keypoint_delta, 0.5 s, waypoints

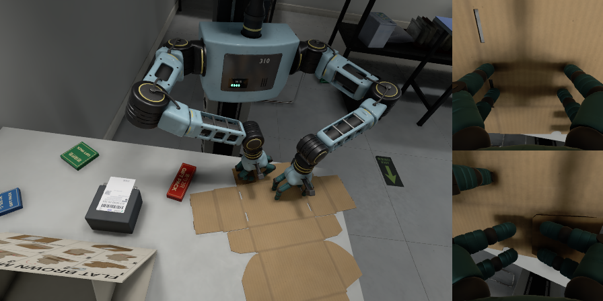R 193 759 556, 27 96 6, -94 27 -21, 24, tips 19 -19 109, 19 21 111, -19 19 110, -19 -20 109. L 306 754 494, 0 100 0, -98 0 -21, 86, tips 19 53 131, 19 -49 131, -19 -47 131, -19 50 131. Base. Camera 770, 8 75 66, 99 -11 0

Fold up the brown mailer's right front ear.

R479428486505499501497502499t500500500i500501499m500500500r500500500 L500512499506501502498500501t500497500i500499500m500496500r500500500 B500500500
